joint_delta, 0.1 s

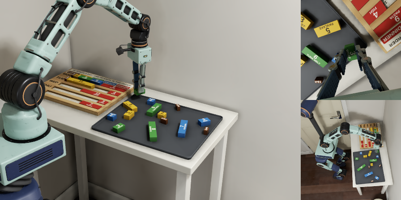R joints -7 42 -1 82 1 56 20, 601 68 71, 0 1 -100, 25 97 1, 25. Torso joints 303. Base. Camera -548 -1069 845, 65 60 -46, 69 -73 1

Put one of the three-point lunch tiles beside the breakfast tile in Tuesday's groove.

R443479472521521500644489 B500500500
